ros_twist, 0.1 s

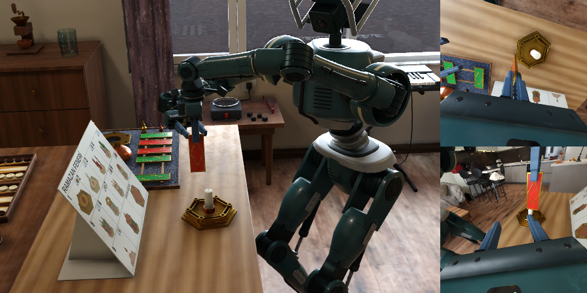R 407 -226 166, 5 98 -20, 99 -3 12, 56. L 485 -89 221, -1 1 -100, 52 85 0, 4. Base. Camera 1232 1194 880, -49 -76 -42, -83 56 -3

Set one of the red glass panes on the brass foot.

right_twist: {linear: {x: -0.009, y: -0.223, z: -0.062}, angular: {x: -0.98, y: -0.51, z: 0.28}}
right_gripper: {position: 0.056}
left_twist: {linear: {x: 0.195, y: 0.143, z: -0.052}, angular: {x: -0.01, y: 0.03, z: -1.68}}
left_gripper: {position: 0.000}
cmd_vel: {linear: {x: 0.000, y: 0.000}, angular: {z: 0.00}}
